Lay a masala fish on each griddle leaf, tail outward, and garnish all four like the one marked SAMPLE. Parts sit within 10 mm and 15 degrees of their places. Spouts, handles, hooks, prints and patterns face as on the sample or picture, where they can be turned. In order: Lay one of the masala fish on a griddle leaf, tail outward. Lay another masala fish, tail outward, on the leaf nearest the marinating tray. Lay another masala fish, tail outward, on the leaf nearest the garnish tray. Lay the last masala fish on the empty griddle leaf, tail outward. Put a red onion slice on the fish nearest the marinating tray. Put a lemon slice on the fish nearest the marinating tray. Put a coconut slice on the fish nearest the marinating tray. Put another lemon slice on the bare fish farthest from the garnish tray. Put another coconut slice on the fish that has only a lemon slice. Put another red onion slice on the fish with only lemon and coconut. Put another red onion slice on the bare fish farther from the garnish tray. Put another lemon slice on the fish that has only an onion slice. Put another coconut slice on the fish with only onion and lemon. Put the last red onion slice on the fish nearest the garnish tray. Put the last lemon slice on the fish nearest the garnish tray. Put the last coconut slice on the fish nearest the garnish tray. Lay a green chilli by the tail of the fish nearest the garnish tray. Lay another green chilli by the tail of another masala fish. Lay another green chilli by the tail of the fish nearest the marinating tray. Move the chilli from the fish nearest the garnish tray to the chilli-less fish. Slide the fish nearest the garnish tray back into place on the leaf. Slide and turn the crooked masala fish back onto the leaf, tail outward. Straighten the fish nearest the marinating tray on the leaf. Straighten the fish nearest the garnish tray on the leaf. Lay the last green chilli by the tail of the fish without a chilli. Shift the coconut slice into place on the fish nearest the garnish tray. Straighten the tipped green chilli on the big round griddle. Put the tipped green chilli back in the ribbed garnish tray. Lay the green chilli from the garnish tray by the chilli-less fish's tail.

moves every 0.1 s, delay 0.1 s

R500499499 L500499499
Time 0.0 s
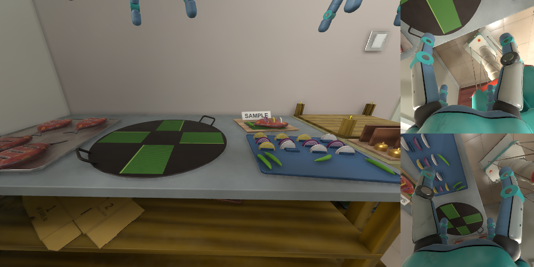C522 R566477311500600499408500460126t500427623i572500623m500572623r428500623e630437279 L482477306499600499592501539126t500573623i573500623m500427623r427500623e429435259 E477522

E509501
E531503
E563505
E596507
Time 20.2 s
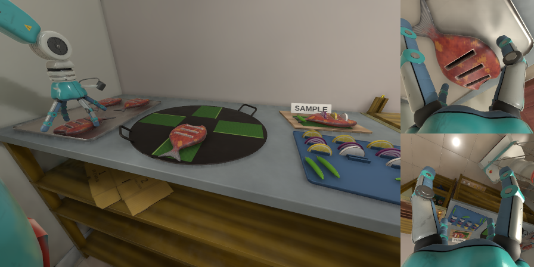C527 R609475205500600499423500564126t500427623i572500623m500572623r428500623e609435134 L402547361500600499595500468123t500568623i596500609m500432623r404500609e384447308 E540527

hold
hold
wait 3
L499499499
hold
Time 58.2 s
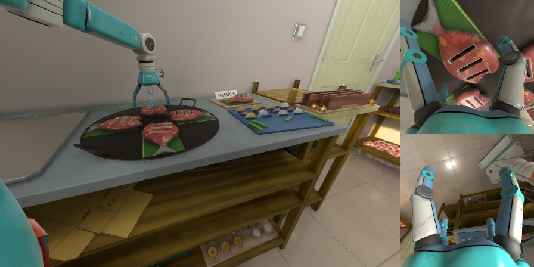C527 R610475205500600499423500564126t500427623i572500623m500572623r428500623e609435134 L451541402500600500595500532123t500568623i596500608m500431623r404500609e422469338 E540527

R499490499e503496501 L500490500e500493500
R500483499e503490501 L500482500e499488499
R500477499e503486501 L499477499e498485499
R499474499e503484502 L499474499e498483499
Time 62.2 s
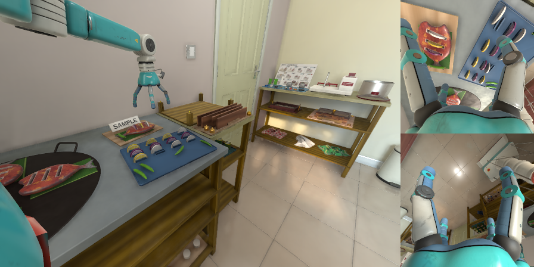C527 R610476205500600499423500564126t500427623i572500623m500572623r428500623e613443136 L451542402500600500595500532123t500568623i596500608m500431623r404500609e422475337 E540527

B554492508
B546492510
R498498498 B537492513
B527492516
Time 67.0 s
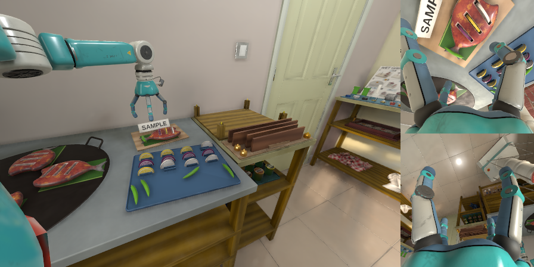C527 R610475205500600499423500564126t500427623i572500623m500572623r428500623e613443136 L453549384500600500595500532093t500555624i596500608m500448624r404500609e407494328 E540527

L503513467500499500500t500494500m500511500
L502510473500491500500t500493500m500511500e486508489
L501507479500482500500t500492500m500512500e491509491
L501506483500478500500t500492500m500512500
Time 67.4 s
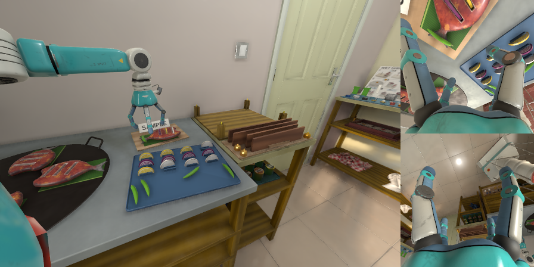C527 R610475205500600499423500564126t500427623i572500623m500572623r428500623e613443136 L454554371500600500589500545073t500547624i596500608m500460624r404500609e400497323 E540527

L501506484500476499500t500493500m500512500
L501506484500476499500t500489500m500513500
L501505484500476500500t500488500m500513500
L502505485499476500500t500487499m500506499
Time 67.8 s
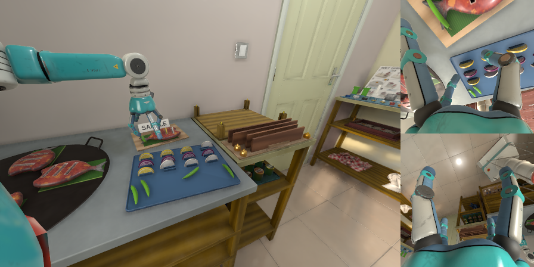C527 R610476205500600499423500564126t500427623i572500623m500572623r428500623e613443136 L454557365500600500571500571052t500538624i596500608m500472624r404500609e398499321 E540527

L501505485499476500500t500487499m500507499
L501505484500476500500t500489499m500502499
L500505483500475500500t500498499i499500501m500507498
L501505484500475500500t500498500i500500499m500502500
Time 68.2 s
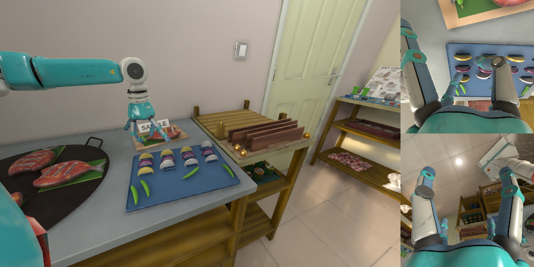C527 R610476205500600499423500564126t500427623i572500623m500572623r428500623e613443136 L455560358500600500540500592030t500523623i596500608m500479623r404500609e396502318 E540527

L501506485500476500500m500501500e498512492
R500499500 L501506485500476500500t500495499i499500501m500505498r501500501e498513491
L501506485500476500500t500496501i502500498m500499501r500500499e498512491
L501507485500476500500t500499499i502500498m500503499
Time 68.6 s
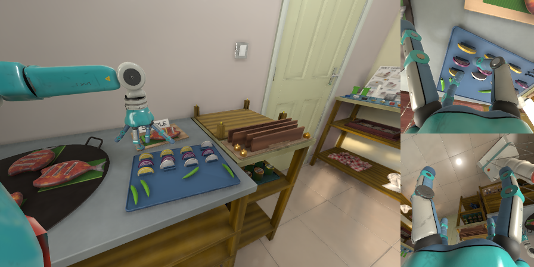C527 R610475205500600499423500564126t500427623i572500623m500572623r428500623e613443136 L456563351500600500499500600023t500520622i594500611m500483622r405500609e394508313 E540527

L501508486500477500500t500499501m500497502
L501506490500482500500i503500497m500498501
L500505494500488500500i502500498r498500498
L500502498r498500498
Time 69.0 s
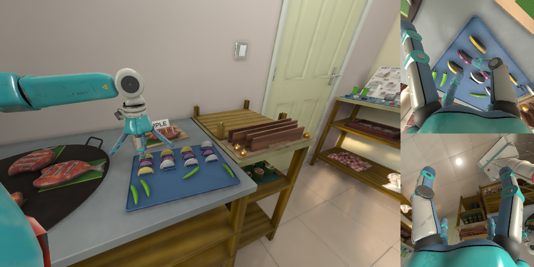C527 R610475205500600499423500564126t500427623i572500623m500572623r428500623e613443136 L456566347500600500473500596025t500520623i593500611m500481623r407500611e393511310 E540527

L500500500500499500500r498500498
L500499500r498500498
Li502500498r498500498
Lr498500498
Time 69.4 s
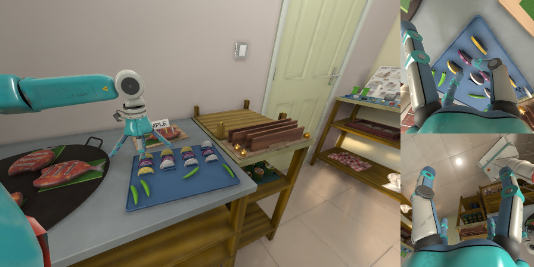C527 R610476205500600499423500564126t500427623i572500623m500572623r428500623e613443136 L456567346500600500471500596025t500519623i593500612m500481623r409500613e394512310 E540527

hold
L500502499t500495500i504500496m500505500r494500495
L499507498r494500495
L499511497t500495500m500505500
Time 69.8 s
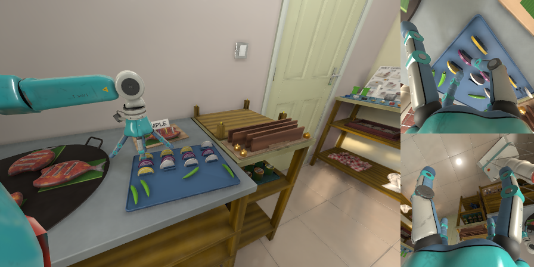C527 R610476205500600499423500564126t500427623i572500623m500572623r428500623e613443136 L456568346500600500471500596021t500517623i592500612m500482623r408500612e394512310 E540527

L499513498t500495500m500506500
L499512500t500495500m500506500
L500510500t500495500m500506500
L500506499t500495500m500506500
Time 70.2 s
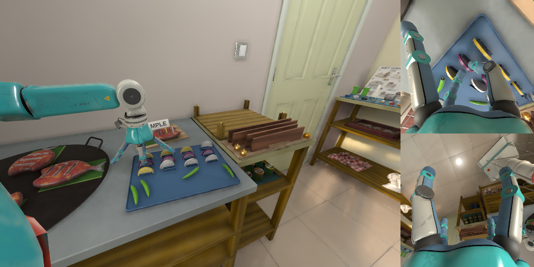C527 R610475205500600499423500564126t500427623i572500623m500572623r428500623e613443136 L456573346500600500471500596009t500511623i592500612m500489624r404500609e394514309 E540527

L500502500t500495500m500506500
Lt500495500m500506500
Lt500498498m500504497
L499495499t500495496i502500498m500510494r501500501
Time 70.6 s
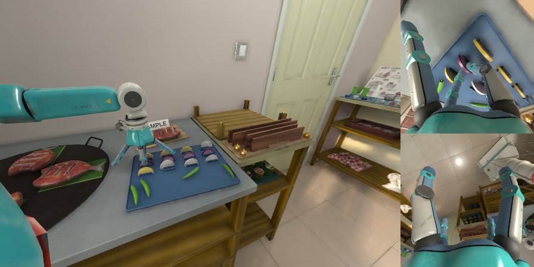C527 R610476205500600499423500564126t500427623i572500623m500572623r428500623e613443136 L456575346500600500471500596002t500507624i592500612m500492625r404500609e394515308 E540527

L499487499t500492494i499500500m500514490r504500504
L495478500500498500500t500491494i497500503r507500506
L487472500500496500500t500491495i496500503
L471475501500491500500i497500502r506500504
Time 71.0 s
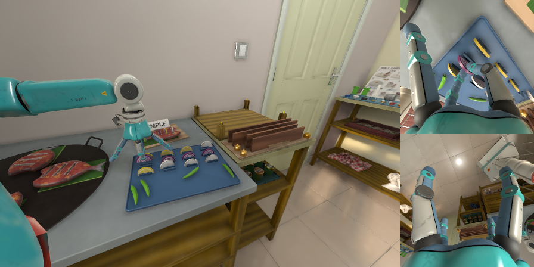C527 R610476205500600499423500564126t500427623i572500623m500572623r428500623e613443136 L454568346500600500469500595000t500507623i589500615m500494623r408500612e393513309 E540527

L454485502500485500500i497500502r506500504e470483480
L442494501500481500500i496500502e467485471
L437498499500480500500i496500503r506500504e468485466
L437499495500480500500
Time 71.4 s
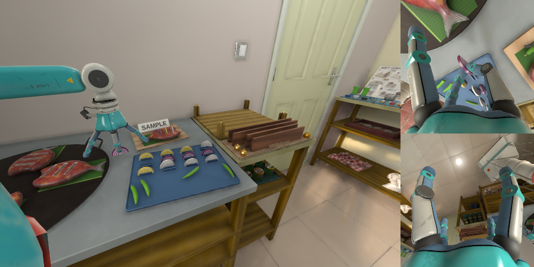C527 R610475205500600499423500564126t500427623i572500623m500572623r428500623e614443136 L433563346500600500447500585000t500507623i585500617m500494623r414500617e381505301 E540527

L438499490500479500500t500491495i496500502r505500503
L438499485500479500500i499500500
L439499481500479501500
L440500477500479501500i498500501r502500501
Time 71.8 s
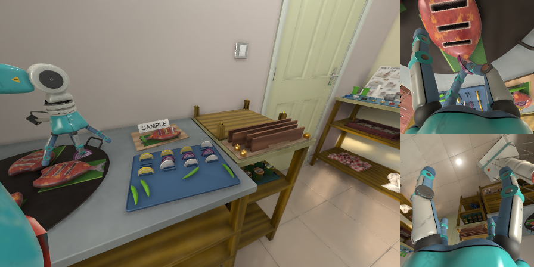C527 R610476205500600499423500564126t500427623i572500623m500572623r428500623e614443136 L402563340500600500421500561000t500507623i582500619m500494623r420500620e367499279 E540527

L441500475500479500500
L442499474500479500500i496500502m500513493
L442499473500479501500
L442499473500479501500e500506463
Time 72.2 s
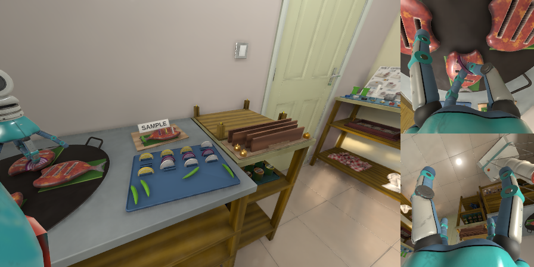C527 R610476205500600499423500564126t500427623i572500623m500572623r428500623e614443136 L379563331500600500407500536000t500507623i579500621m500494623r421500621e363497264 E540527

L442499473500480500500i498500501m500513492r501500500e507520466
L444500472500480500500e508519472
L446500472499480500500e505509480
L451501476499482500500i498500500r503500501e506510488
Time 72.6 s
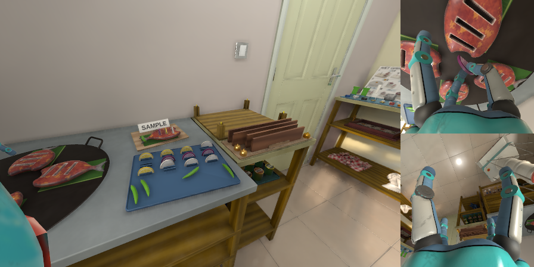C527 R610475205500600499423500564126t500427623i572500623m500572623r428500623e614443137 L354562319500600500400500505000t500507623i577500621m500494623r422500621e365501249 E540527

L460504481500485500500e506510493
L472507486500489501500e503506497
L484509492500493501500
L493508497500496500500
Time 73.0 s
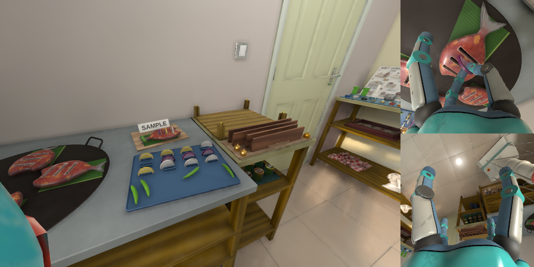C527 R610475205500600499423500564126t500427623i572500623m500572623r428500623e614443136 L338565311500600500401500484000t500507623i575500622m500494623r424500622e366505245 E540527

L499503500500498500500
hold
L500499500
hold
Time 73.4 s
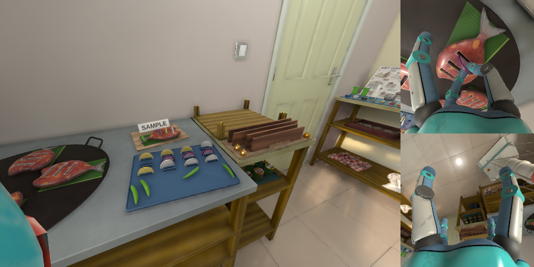C527 R610475205500600499423500564126t500427623i572500623m500572623r428500623e614443136 L337567311500600500402500481000t500507623i575500621m500494623r425500622e367506245 E540527

L500499500
hold
hold
L501499501
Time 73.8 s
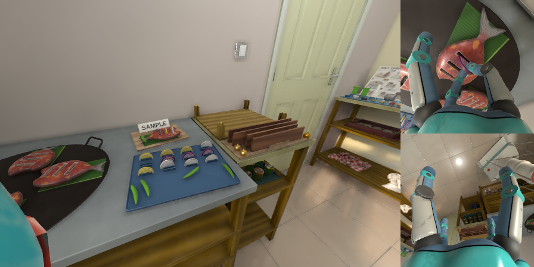C527 R610475205500600499423500564126t500427623i572500623m500572623r428500623e614443136 L337567311500600500402500481000t500507623i575500621m500494623r425500622e367506245 E540527

hold
hold
hold
L500500500500501500500
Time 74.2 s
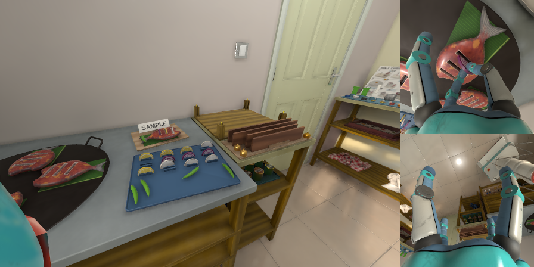C527 R610475205500600499423500564126t500427623i572500623m500572623r428500623e614443136 L338567311500600500402500481000t500507623i575500621m500494623r425500622e367506246 E540527

L500502500500502500500
L500503499500502500500
L500504499
L500505500
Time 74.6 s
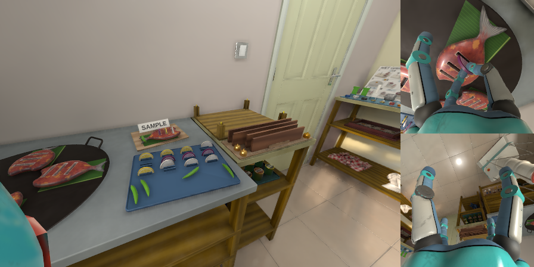C527 R610475205500600499423500564126t500427623i572500623m500572623r428500623e614443136 L338568311500600500401500484000t500507623i575500621m500494623r425500622e367506246 E540527

L500505500
L500505500
L500505500
L500503500
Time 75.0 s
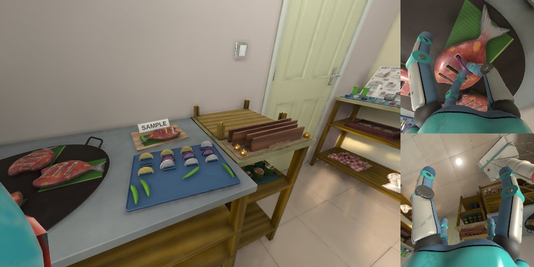C527 R610475205500600499423500564126t500427623i572500623m500572623r428500623e614443136 L338571311500600500401500484000t500507623i575500621m500494623r425500622e367507246 E540527

hold
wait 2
Lt500495498m500507497
L500498500t500501500m500501500
Lt500501500m500498500
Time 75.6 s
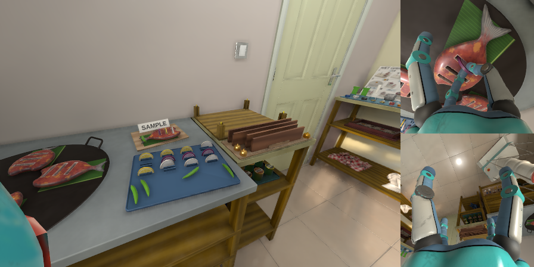C527 R610475205500600499423500564126t500427623i572500623m500572623r428500623e614443136 L338572311500600500401500484000t500507623i575500621m500494623r425500622e368507246 E540527

L500496500t500503499m500497499
L500488500t500503499m500496499
L503479501500501500500t500508500i506500497m500492500r494500497
L516479508500506500500t500506500i510500495r487500493
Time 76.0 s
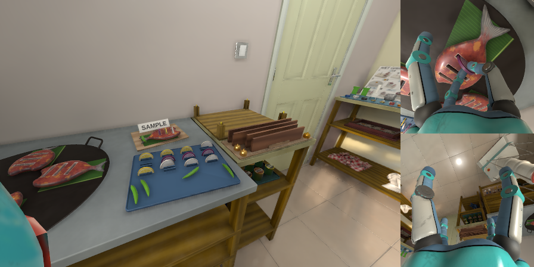C527 R610475205500600499423500564126t500427623i572500623m500572623r428500623e614443136 L338569311500600500401500484006t500510622i575500621m500491623r425500622e367506246 E540527

L532483514500512500500i515500491r486500492
L544490520500516500500t500501500r487500491
L550496523500518500500i511500492r490500493e502507512
L553499525500519500500i508500495r493500494
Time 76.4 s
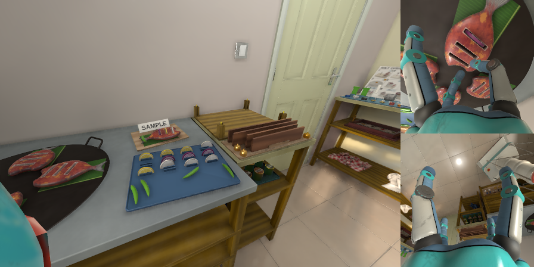C527 R610475205500600499423500564126t500427623i572500623m500572623r428500623e614443137 L350562316500600500400500500018t500516623i587500615m500484623r412500615e366504246 E540527

L554500525500519500500
L553499524500519500500i503500498
L553499524500519500500r497500497
L553499524500519499500r497500497
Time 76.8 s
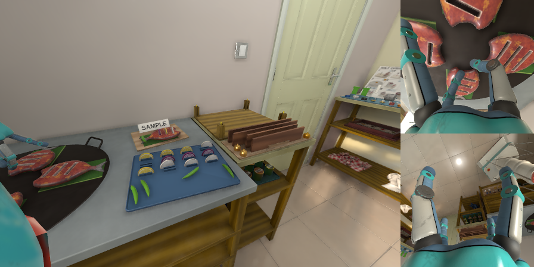C527 R610476205500600499423500564126t500427623i572500623m500572623r428500623e614443136 L377562329499600500405499532019t500516623i596500609m500484623r407500612e367508259 E540527

L554499524500519499500i501500499
L554499523500519500500r497500497
L554499522500519500500e513508539
L554498521500519500500e517509540
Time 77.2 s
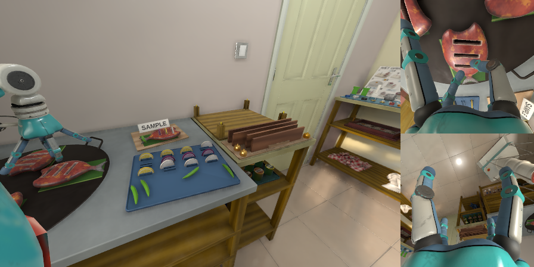C527 R610476205500600499423500564126t500427623i572500623m500572623r428500623e614443136 L398563338499600500417500556019t500516623i595500610m500484623r407500612e370509271 E540527

L554498520500519499500
L555499519500519499500
L555499518500519500500
L555499517500519500500
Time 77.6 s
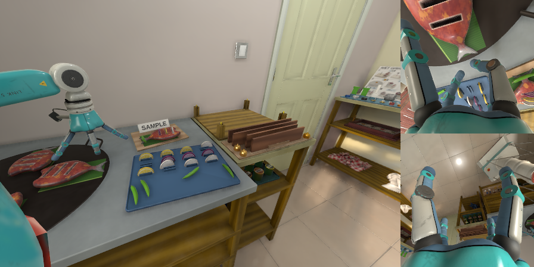C527 R610476205500600499423500564126t500427623i572500623m500572623r428500623e613443136 L423563346500600500437500577019t500516623i595500610m500484623r407500612e378513290 E540527

L555499515500519499500
L549502513500517499500e533510529
L539506511500514500500e530511521
L524509507500510500500
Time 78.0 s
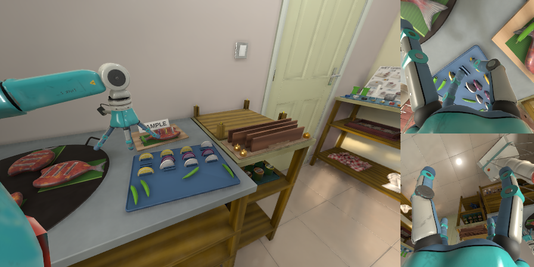C527 R610476205500600499423500564126t500427623i572500623m500572623r428500623e613443136 L446563353500600500461500592019t500516623i595500610m500484623r407500612e392516306 E540527

L511509503500506499500
L503506500
hold
hold
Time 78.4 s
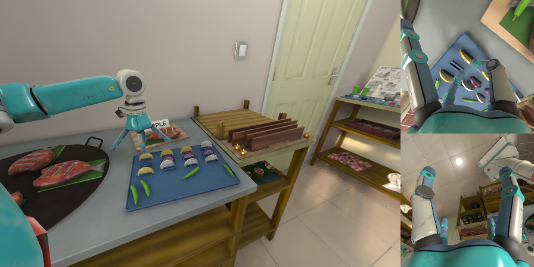C527 R610475205500600499423500564126t500427623i572500623m500572623r428500623e614443136 L453567355500600500471500596019t500516623i595500610m500484623r407500612e398518309 E540527

L500499500
L500500500t500497501m500505500
L499507500t500496501m500506500
L499515500t500495500
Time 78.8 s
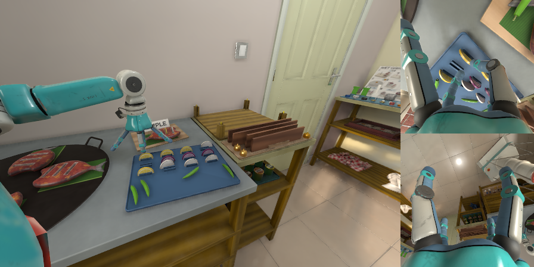C527 R610475205500600499423500564126t500427623i572500623m500572623r428500623e613443136 L453567355500600500471500596018t500516623i595500610m500484624r407500612e398518309 E540527

L499517500t500494499m500506499
L499514500t500494499m500506499
L500507500t500495500m500506500
Lt500496500m500505500
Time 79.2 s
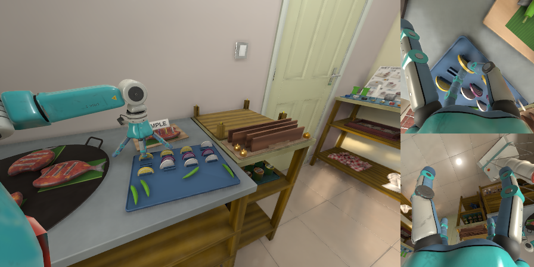C527 R610475205500600499423500564126t500427623i572500623m500572623r428500623e613443136 L453574356500600500471501596004t500509623i595500610m500491623r407500612e399520308 E540527

Lt500499499i501500499m500504498
L499498500t500495496i499500501m500509494r498500499
L499491500t500492494i496500503m500513490r502500501
L498482499i494500505m500512492r504500503
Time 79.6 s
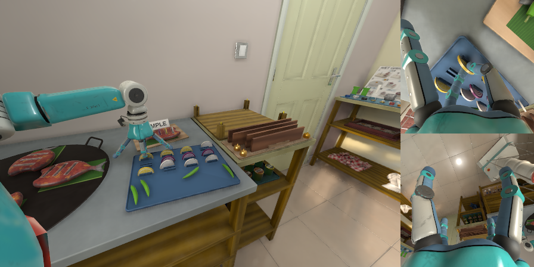C527 R610476205500600499423500564126t500427623i572500623m500572623r428500623e613443136 L453575356500600500471500596002t500508623i595500610m500493623r407500612e399520308 E540527

L492474497501497500500t500491495i494500505m500512493r505500504
L482472494500493500500i495500504r505500504
L465480490500488500500i495500503r506500504
L451490486500483500500e467492471
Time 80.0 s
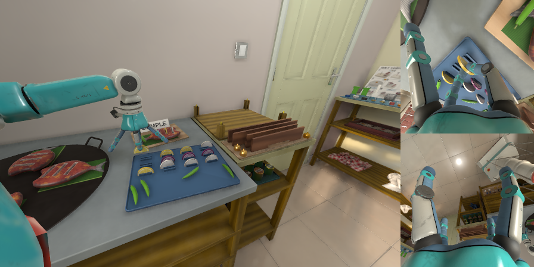C527 R610476205500600499423500564126t500427623i572500623m500572623r428500623e613443136 L447564354500600500464500593000t500507622i588500615m500494623r412500615e391515305 E540527

L445496483500480500500e467494464
L444498483500480500500i495500503r504500502e469493462
L445499482500480500500i494500503r505500503e473493461
L446499481500480500500e477494460
